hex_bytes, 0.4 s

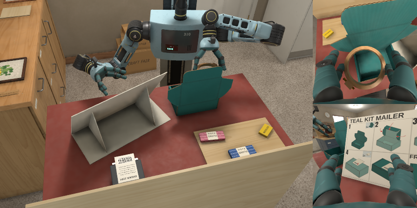R -198 836 937, 81 7 -59, -59 5 -80, 112, tips 19 -66 131, 19 66 131, -19 66 131, -19 -66 131. L 235 770 962, 0 76 -65, -100 0 0, 112, tips 19 66 131, 19 -66 131, -19 -57 132, -19 57 132. Base. Camera 975, 0 72 69, 100 0 0

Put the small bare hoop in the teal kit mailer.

7FE8037FC8008008000008008008008008008008008008008008008006CAA2EBDB97D702640000800800800800800800800800800800800800800800800
